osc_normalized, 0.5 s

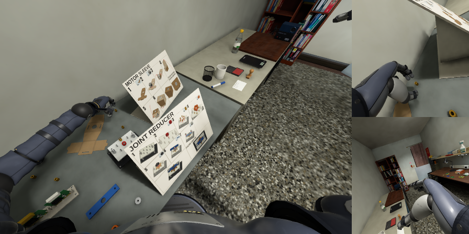R 470 -467 584, 91 -5 -40, 8 -95 31, 96, tips 15 -12 123, 21 106 124, 4 106 125, -13 107 122, -28 104 102. L 644 341 101, 29 -1 -96, -96 3 -29, 36, tips 15 -22 125, 23 -72 126, 7 -73 126, -10 -41 65, -22 -40 59. Base. Camera 125 -4 654, 62 -4 -79, -6 -100 0

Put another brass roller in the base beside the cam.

[0.000, 0.000, 0.000, 0.000, 0.000, 0.000, -1.00, 0.000, 0.000, 0.000, 0.000, 0.000, 0.000, 0.000, 0.000, 0.000, 0.000, 0.000, 0.000, 0.000, 0.000, 0.000, 0.375, 0.142, -0.227, 0.007, 0.286, 0.069, 0.26, 0.000, 0.000, 0.000, 0.000, 0.000, 0.000, 0.000, 0.000, 0.000, 0.000, 0.000, 0.000, 0.005, 0.009, 0.008, 0.000, 0.000, 0.000]
